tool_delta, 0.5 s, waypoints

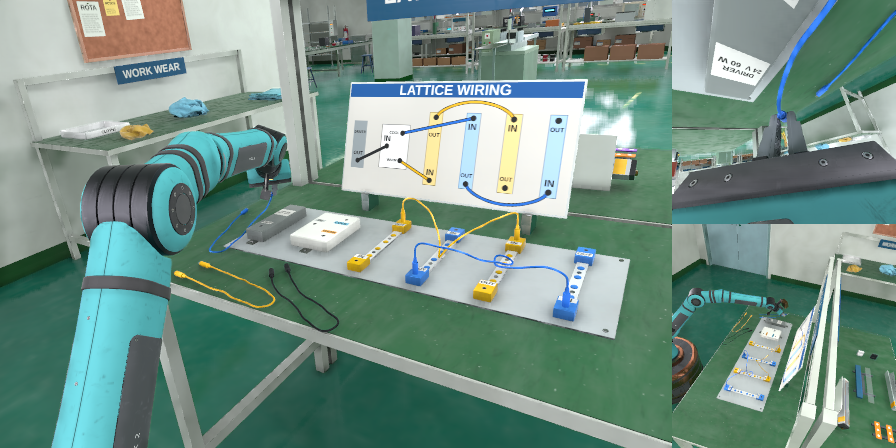R -222 422 1285, -14 73 67, -98 0 -21, 10. Camera 503, -3 39 92, 100 9 0

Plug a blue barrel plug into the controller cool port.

R537451457462534445490
